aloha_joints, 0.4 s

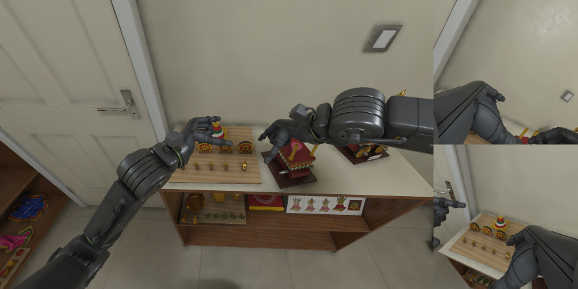R joints 118 64 -111 132 -102 50 -90, 444 -122 285, -10 54 -84, 99 -4 -14, 54, tips 13 -7 104, 13 83 106, 5 36 62, -8 34 56, -18 33 50. L joints 26 22 -33 140 14 -64 103, 460 -13 329, 29 -93 -22, -96 -29 -6, 54, tips 13 7 104, 13 -83 106, 5 -37 62, -8 -33 56, -18 -33 50. Torso joints 754. Base. Head 0 45. Camera 134 -2 607, 70 0 -71, 0 -100 0
[0.451, 0.376, -0.578, 2.438, 0.253, -1.125, 1.801, 0.68, 0.013, 0.007, 0.104, 0.013, -0.083, 0.106, 0.005, -0.037, 0.062, -0.008, -0.033, 0.056, -0.018, -0.033, 0.050, 2.054, 1.120, -1.936, 2.312, -1.779, 0.871, -1.562, 0.67, 0.013, -0.007, 0.104, 0.013, 0.083, 0.106, 0.005, 0.036, 0.062, -0.008, 0.034, 0.056, -0.018, 0.033, 0.050, 0.754, 0.000, 0.000, 0.000, 0.001, 0.787]

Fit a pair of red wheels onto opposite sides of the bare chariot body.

[0.442, 0.644, -0.534, 2.433, 0.565, -1.121, 1.643, 0.60, 0.013, 0.000, 0.106, 0.013, -0.080, 0.106, 0.005, -0.037, 0.062, -0.008, -0.033, 0.056, -0.018, -0.033, 0.050, 1.932, 0.943, -1.946, 2.233, -2.092, 0.974, -1.057, 0.65, 0.013, -0.005, 0.104, 0.013, 0.084, 0.105, 0.005, 0.036, 0.062, -0.008, 0.034, 0.056, -0.018, 0.033, 0.050, 0.754, 0.000, 0.000, 0.000, 0.001, 0.787]
